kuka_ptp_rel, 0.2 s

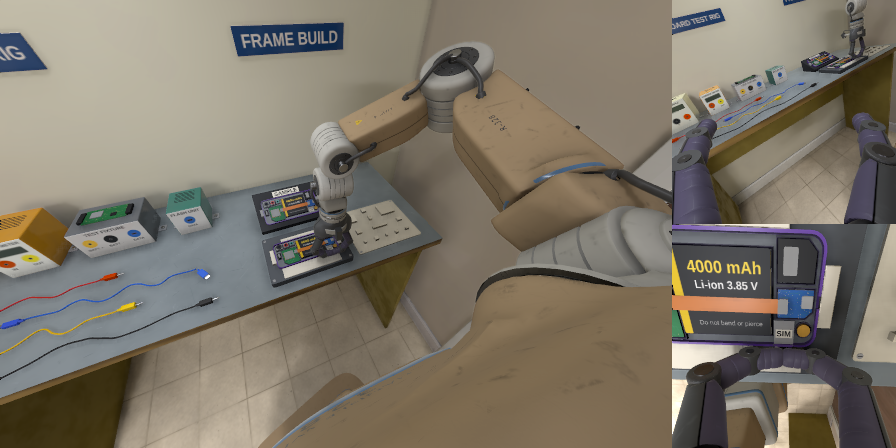R joints 109 32 -124 106 -62 7 -94, 384 -263 840, 1 0 -100, -26 -97 -1, 0, tips 0 -7 129, 0 4 130. L joints 106 136 -114 94 -59 74 92, 171 484 980, 72 -70 -7, -69 -68 -25, 126, tips 0 75 146, 0 -74 147. Torso joints 461. Base. Head -37 45. Camera 87 -47 1332, 56 -42 -71, -60 -80 0

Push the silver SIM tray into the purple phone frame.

R: PTP_REL {A1 1.11, A2 0.65, A3 0.37, A4 5.71, A5 -0.52, A6 -5.71, A7 4.39}
R: GRIP(3.9)
R: SET_thumb({thumb_x 0.0, thumb_y -21.4, thumb_z 9.1})
R: SET_index({index_x 0.0, index_y 28.0, index_z 12.5})
L: PTP_REL {A1 -0.10, A2 -0.03, A3 -0.05, A4 -0.09, A5 0.03, A6 0.13, A7 -0.11}
